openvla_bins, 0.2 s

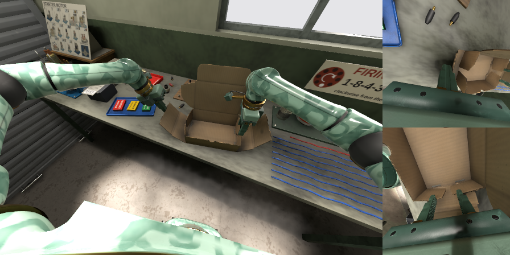R 213 1 543, -1 66 75, 21 -73 65, 49. L -122 -85 594, 43 50 75, 89 -10 -44, 0. Base. Camera 510, 0 -62 -78

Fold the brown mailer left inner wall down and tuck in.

128 128 128 128 128 128 115 157 126 114 132 129 123 35 128 128 128
